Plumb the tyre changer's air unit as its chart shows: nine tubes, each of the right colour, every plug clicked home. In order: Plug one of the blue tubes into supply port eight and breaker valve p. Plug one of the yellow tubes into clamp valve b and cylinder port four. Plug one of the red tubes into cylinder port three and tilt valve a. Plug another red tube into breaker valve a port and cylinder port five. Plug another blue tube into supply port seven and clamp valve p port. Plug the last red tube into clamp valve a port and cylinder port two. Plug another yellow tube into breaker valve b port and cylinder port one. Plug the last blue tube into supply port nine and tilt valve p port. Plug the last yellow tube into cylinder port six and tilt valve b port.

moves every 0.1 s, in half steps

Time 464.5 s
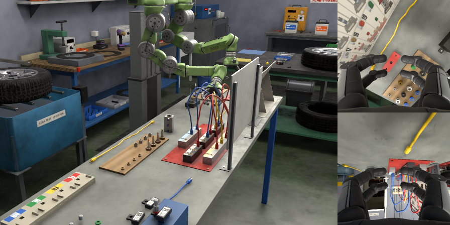C520 R562661734474559424595501467027t518479630i518521631m482522631r482478631e500614787 L602645820503598483401501489027t518522630i518478630m482478630r482522630e535599869

R531524427505522497500
R525520442503518497500
R515514458503512497500
R505506479
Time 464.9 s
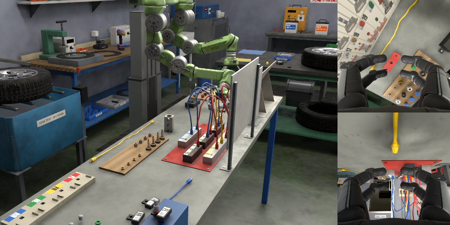C520 R567665722465561429590500456027t518479630i518521631m482522631r482478631e513612782 L602645820502598483401500489027t518522630i518478630m482478630r482522630e535599869

R499500494500500498500
hold
hold
R503524505
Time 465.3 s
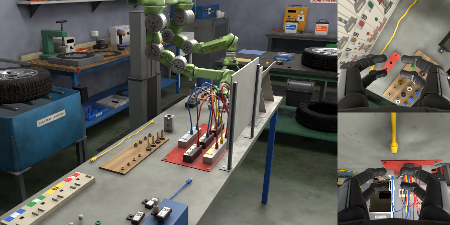C520 R567666722466562429590500456027t518479630i518521631m482522631r482478631e514612781 L602645820502598483401501489027t518522630i518478630m482478630r482522630e535599869

R507548506
R505554505
R501548504
R498532502
